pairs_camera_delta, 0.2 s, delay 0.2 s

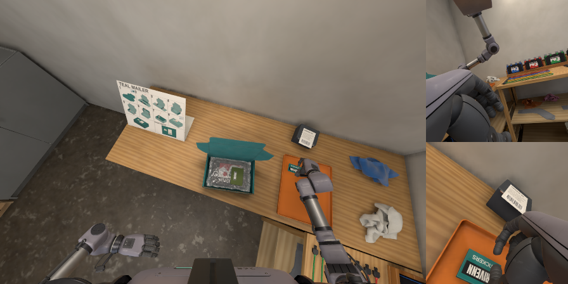R 502 152 833, 1 35 94, 45 -84 31, 5, tips 15 32 108, 22 61 110, 5 43 74, -11 40 66, -27 37 59. L -273 499 639, 56 60 58, -83 35 44, 30, tips 15 -24 124, 23 -70 125, 5 -69 125, -13 -69 122, -33 -71 109. Base. Head 0 69. Camera 1685, 0 -36 -93

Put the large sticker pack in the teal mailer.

R: position x=+1 y=+3 z=+10 grip=+25 thumb thumb_x=+0 thumb_y=-17 thumb_z=+2 index index_x=+2 index_y=+18 index_z=+1 middle middle_x=+0 middle_y=+0 middle_z=+0 ring ring_x=+0 ring_y=+0 ring_z=+0 little little_x=+0 little_y=+0 little_z=+0 | L: thumb thumb_x=+0 thumb_y=+0 thumb_z=+0 index index_x=+0 index_y=+0 index_z=+0 middle middle_x=+0 middle_y=+0 middle_z=+0 ring ring_x=+0 ring_y=+0 ring_z=+0 little little_x=+0 little_y=+0 little_z=+0 | base forward=+0 left=+0 turn_left=+0.0 | head pan=-0.1 tilt=+0.0
